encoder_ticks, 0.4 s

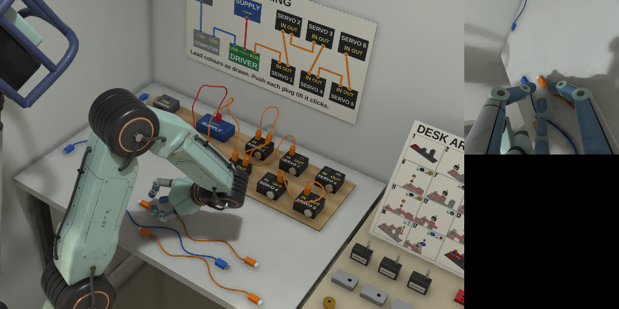R joints 22 3 128 54 77 30, 320 73 39, -4 80 -59, 5 -59 -81, 22, tips 0 -19 146, 17 9 147, -16 10 146. Torso joints 56. Base. Camera -564 -673 1152, 66 40 -64, 56 -83 5
2298,2086,3503,2659,2920,2395,22,0,-19,146,17,9,147,-16,10,146,56,0,0,2048

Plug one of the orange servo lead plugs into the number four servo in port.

2269,2084,3519,2677,2894,2395,25,0,-21,147,18,10,147,-17,10,146,56,0,0,2048
